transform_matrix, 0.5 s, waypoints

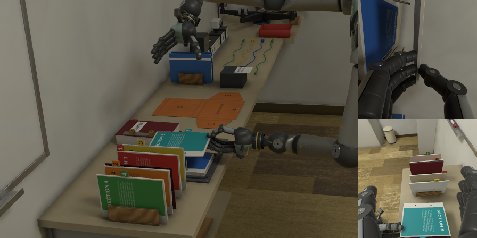R 689 78 410, 1 88 -48, 100 -1 -1, 126, tips 0 -75 145, 23 74 147, 0 74 147, -23 74 147. L 589 54 105, 100 -1 1, -1 13 99, 0, tips 0 10 145, 23 -8 146, 0 -7 146, -23 -6 146. Base. Camera 157 1902 956, 26 -89 -38, -96 -26 -6
right matrix: 0.011 1.000 0.007 0.689 0.476 -0.012 0.879 0.078 0.879 -0.006 -0.476 0.410; gripper: 0.126; thumb: 0.000 -0.075 0.145; index: 0.023 0.074 0.147; middle: 0.000 0.074 0.147; ring: -0.023 0.074 0.147
left matrix: 0.016 -0.006 1.000 0.589 0.992 0.129 -0.015 0.054 -0.129 0.992 0.008 0.105; gripper: 0.000; thumb: 0.000 0.010 0.145; index: 0.023 -0.008 0.146; middle: 0.000 -0.007 0.146; ring: -0.023 -0.006 0.146
base: 0.000 0.000 0.000

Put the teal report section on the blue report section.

right matrix: 0.010 1.000 0.007 0.689 0.477 -0.012 0.879 0.078 0.879 -0.006 -0.477 0.410
left matrix: 0.014 0.007 1.000 0.589 0.992 0.126 -0.015 0.052 -0.126 0.992 -0.005 0.085; thumb: 0.000 -0.020 0.126; index: 0.023 0.009 0.139; middle: 0.000 0.009 0.139; ring: -0.023 0.010 0.139
